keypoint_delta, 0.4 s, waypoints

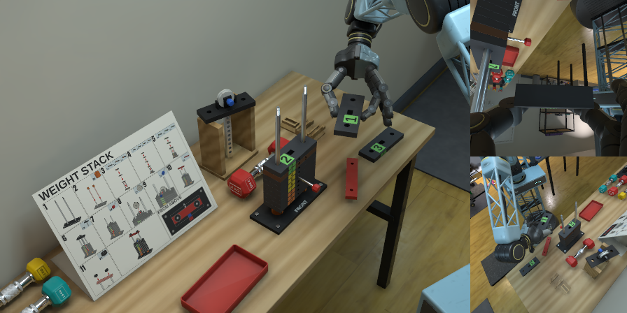R 252 905 1195, -20 56 -80, 97 -1 -24, 47, tips 0 -37 175, 30 95 176, 0 34 177, -30 94 176. Camera 1186, -3 66 75, 100 4 0

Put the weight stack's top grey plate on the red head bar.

R513642527536502487509503505t500530489i500500500m500456480
